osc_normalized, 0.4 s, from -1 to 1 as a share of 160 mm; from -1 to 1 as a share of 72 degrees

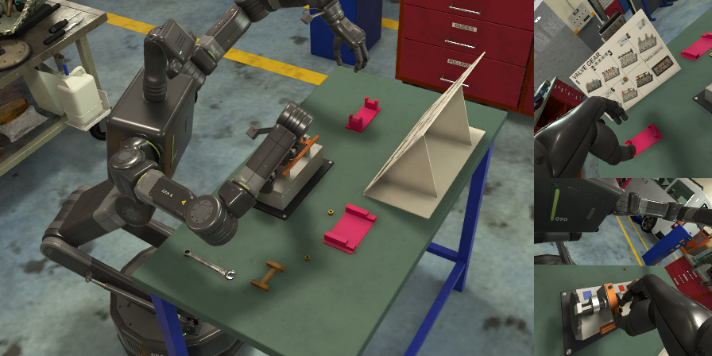R 448 -81 993, 0 0 -100, -43 90 0, 6, tips 15 32 124, 16 62 125, 6 43 74, -10 40 66, -21 39 59. L 568 284 1062, 0 0 -100, -93 37 0, 46, tips 14 -16 125, 24 -76 125, 6 -77 125, -10 -40 66, -21 -39 59. Camera 797 -1372 2119, -22 71 -67, 97 23 -7

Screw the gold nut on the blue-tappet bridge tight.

[0.000, -0.002, -0.003, -0.003, 0.001, -0.083, 1.00, 0.006, 0.054, -0.018, 0.010, -0.057, -0.018, 0.000, 0.000, -0.014, 0.001, 0.000, -0.011, -0.002, 0.001, -0.013, 0.001, 0.001, -0.001, 0.000, 0.000, 0.000, 0.04, 0.000, 0.000, 0.000, 0.000, 0.000, 0.000, 0.000, 0.000, 0.000, 0.000, 0.000, 0.000, 0.000, 0.000, 0.000]
